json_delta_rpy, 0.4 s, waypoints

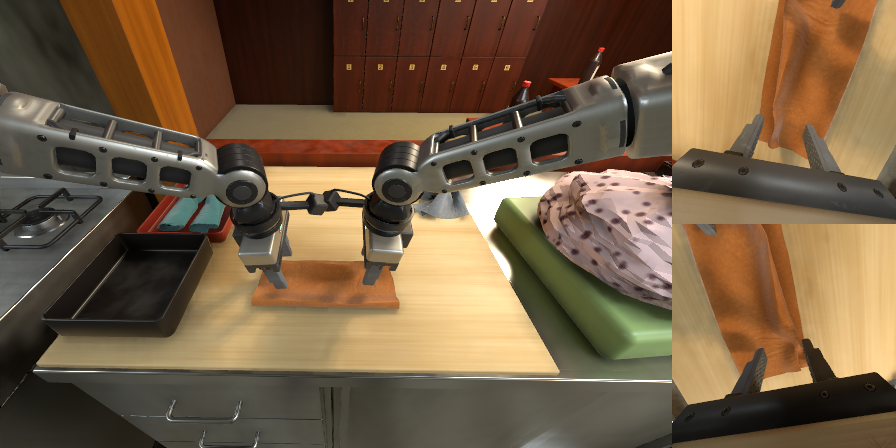R 467 -59 36, 17 10 -98, 98 -3 17, 50. L 462 94 36, 17 -11 -98, -98 3 -18, 55. Base. Head 0 40. Camera 125 0 415, 77 0 -64, 0 -100 0

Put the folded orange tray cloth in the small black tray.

{"right": {"position": {"x": 3.5, "y": 44.4, "z": 8.4}, "rotation": {"roll": 6.9, "pitch": 19.3, "yaw": 0.9}}, "left": {"position": {"x": 0.7, "y": 0.1, "z": 6.7}, "rotation": {"roll": -5.7, "pitch": 20.0, "yaw": -1.2}}, "base": {"forward": -0.1, "left": 0.0, "turn_left": 0.0}}
